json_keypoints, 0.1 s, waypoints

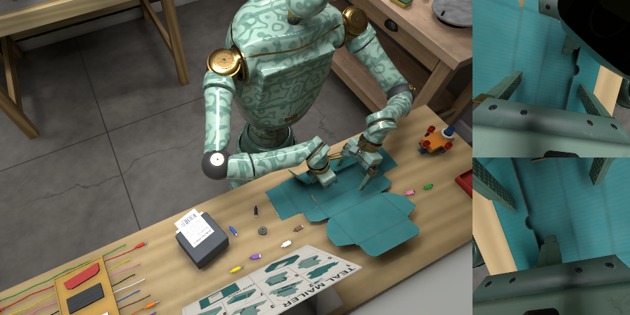R 460 -47 17, 18 30 -94, 98 -6 17, 0. L 477 31 49, 16 -36 -92, -98 2 -18, 110. Base. Camera 814 -539 1027, -49 22 -84, 44 90 -2
{"right": {"points": [438.3, -83.0, 129.6, 450.1, -46.7, 15.4, 469.8, -47.8, 18.8]}, "left": {"points": [457.0, 74.5, 158.8, 412.8, 32.5, 36.7, 540.6, 29.9, 60.5]}, "base": [0.0, 0.0, 0.000]}

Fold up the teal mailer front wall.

{"right": {"points": [439.5, -82.8, 149.3, 449.7, -47.1, 34.7, 469.4, -48.3, 37.9]}, "left": {"points": [458.2, 72.7, 154.3, 414.5, 30.5, 32.0, 542.3, 29.0, 56.1]}, "base": [0.3, 0.5, 0.001]}
